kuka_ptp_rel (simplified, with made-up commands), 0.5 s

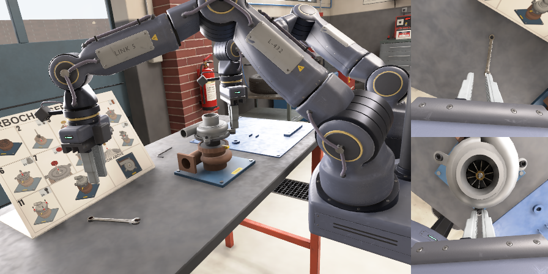R joints -7 52 50 88 129 -80 20, 430 49 137, -1 0 -100, 77 -64 -1, 8. L joints -5 45 -63 65 26 75 -21, 509 480 139, 0 -1 -100, 43 -90 1, 22. Torso joints 516. Base. Camera -54 775 394, 61 -73 -32, -78 -61 -10

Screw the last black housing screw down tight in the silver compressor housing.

R: PTP_REL {A1 -4.49, A2 -2.93, A3 -7.42, A4 0.23, A5 5.00, A6 3.87, A7 41.70}
R: GRIP(0.2)
L: PTP_REL {A1 -0.01, A2 0.03, A3 0.02, A4 0.11, A5 0.02, A6 -0.12, A7 -0.02}
SET_torso({t1 0.8})
